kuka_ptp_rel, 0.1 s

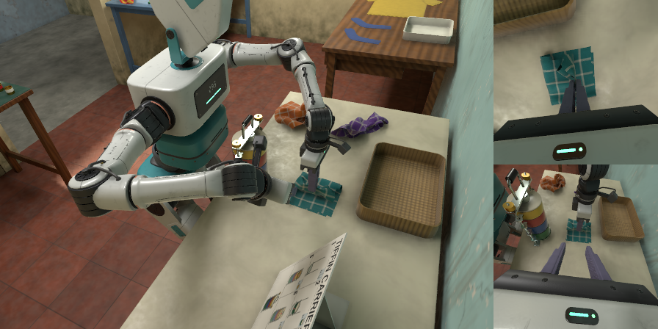R joints 123 69 -113 92 -39 76 -65, 467 -256 228, 8 70 -71, 99 -11 0, 50. L joints 103 -5 -111 62 112 -77 57, 505 -57 54, 0 0 -100, -9 -100 0, 4. Torso joints 286. Base. Camera 661 -837 855, -33 67 -66, 92 39 -6

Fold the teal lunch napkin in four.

L: PTP_REL {A1 -0.85, A2 -0.88, A3 -0.14, A4 -1.01, A5 -0.35, A6 0.23, A7 -0.23}
L: GRIP(5.5)
